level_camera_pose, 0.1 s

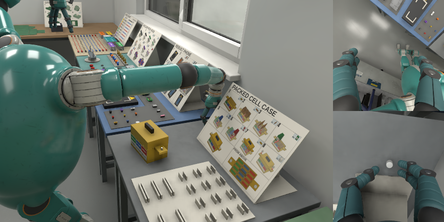R 244 655 1152, 0 100 0, 86 0 51, 40, tips 0 -29 145, 12 28 147, -12 28 147. L -495 291 1382, 1 100 0, 79 -1 -61, 126, tips 0 75 145, 12 -74 147, -12 -74 147. Base. Camera 696, 2 46 89, 100 -5 0
R561664538500600500586500551040t500500500i500500500m500500500 L376573596501600500579499439126t500500500i500500500m500500500 B500500500

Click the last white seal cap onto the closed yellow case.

R562667538500600500586500551029t500508500i500492500m500492500
